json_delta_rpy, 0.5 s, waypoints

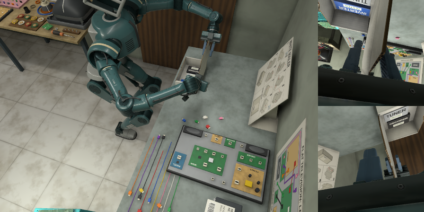R 547 -186 900, 15 71 -69, -97 25 5, 0. L 550 56 877, -9 -76 -64, 99 -12 0, 32. Base. Camera 606 -1031 1876, -20 55 -81, 97 24 -7

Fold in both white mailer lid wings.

{"right": {"position": {"x": 3.0, "y": 27.5, "z": -22.8}, "rotation": {"roll": 2.3, "pitch": -3.5, "yaw": 8.3}}, "left": {"position": {"x": -0.1, "y": 0.1, "z": 0.4}, "grip": 0.20}}
